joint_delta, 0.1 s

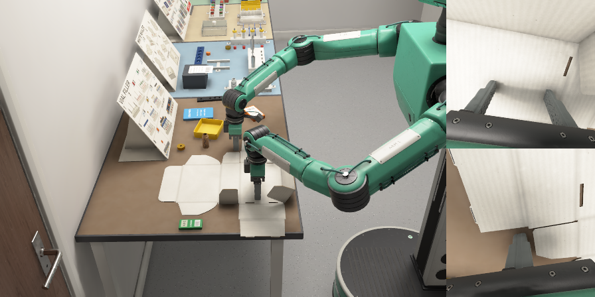R joints 79 17 -95 63 84 -78 48, 717 -95 12, 1 0 -100, 1 100 0, 0. L joints 70 31 -81 86 73 -87 53, 639 156 15, 1 0 -100, 1 100 0, 80. Torso joints 689. Base. Camera 657 1409 1075, 6 -81 -58, -100 -4 -5

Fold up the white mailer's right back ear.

R498497500493500501497500 L491497496491497510495500 T499 B500500500
